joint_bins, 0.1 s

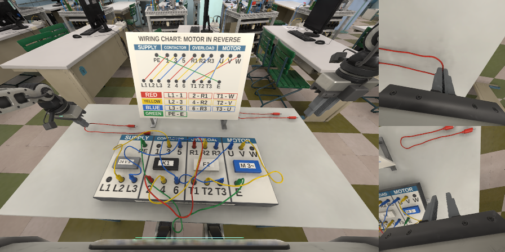R joints 99 75 -93 100 -87 95 -155, 412 -400 215, 0 0 -100, 0 -100 0, 21. L joints 82 63 -106 64 -81 57 -7, 507 495 44, 19 -2 -98, 10 100 0, 2. Torso joints 427. Base. Head 0 50. Camera 117 0 496, 64 0 -77, 0 -100 0

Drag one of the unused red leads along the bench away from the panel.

128 128 128 128 128 128 128 50 125 125 130 111 133 131 125 1 128 128 128 128 128 128
